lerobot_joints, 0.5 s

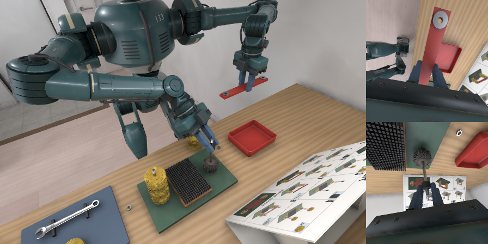R joints 96 20 -110 108 -133 56 -101, 504 29 141, 59 30 -75, -47 88 -1, 21. L joints 95 68 -88 124 -85 94 149, 365 275 194, -1 1 -100, 100 5 -1, 28. Torso joints 373. Base. Camera 804 -205 571, -68 32 -66, 48 88 -6
{"right_j1.pos": 96.5, "right_j2.pos": 19.8, "right_j3.pos": -110.3, "right_j4.pos": 107.9, "right_j5.pos": -133.3, "right_j6.pos": 55.9, "right_j7.pos": -101.2, "right_grip.pos": 19, "left_j1.pos": 94.8, "left_j2.pos": 68.4, "left_j3.pos": -88.5, "left_j4.pos": 124.1, "left_j5.pos": -85.1, "left_j6.pos": 94.5, "left_j7.pos": 148.8, "left_grip.pos": 25, "t1.pos": 372.9, "forward.pos": 0.0, "left.pos": 0.0, "turn_left.pos": 0.0}

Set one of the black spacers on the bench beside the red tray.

{"right_j1.pos": 101.7, "right_j2.pos": 13.9, "right_j3.pos": -106.6, "right_j4.pos": 97.1, "right_j5.pos": -120.4, "right_j6.pos": 54.7, "right_j7.pos": -110.5, "right_grip.pos": 0, "left_j1.pos": 94.7, "left_j2.pos": 68.3, "left_j3.pos": -88.5, "left_j4.pos": 124.1, "left_j5.pos": -85.1, "left_j6.pos": 94.5, "left_j7.pos": 148.9, "left_grip.pos": 0, "t1.pos": 373.6, "forward.pos": -0.1, "left.pos": 0.0, "turn_left.pos": 0.0}
